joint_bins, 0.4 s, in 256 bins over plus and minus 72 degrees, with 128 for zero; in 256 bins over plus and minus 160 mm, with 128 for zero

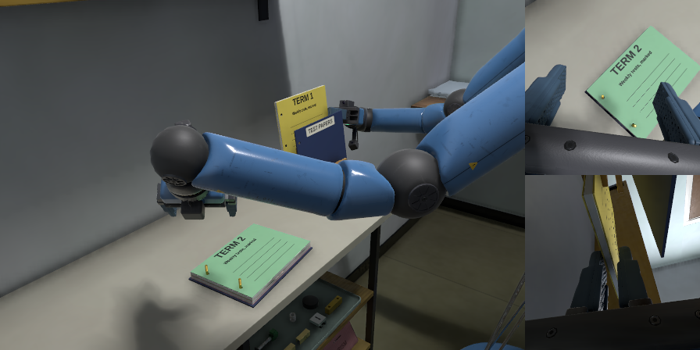R joints 22 33 47 109 -97 -90, 640 -220 978, 30 89 35, -95 27 14, 16. L joints 31 48 62 46 -106 98, 671 392 975, 33 -61 -72, -90 -43 -5, 94. Torso joints 617. Base. Camera 261 954 1336, 42 -81 -41, -90 -43 -5

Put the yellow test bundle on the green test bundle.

127 127 130 128 129 129 1 128 128 128 128 128 128 255 128 128 128 128
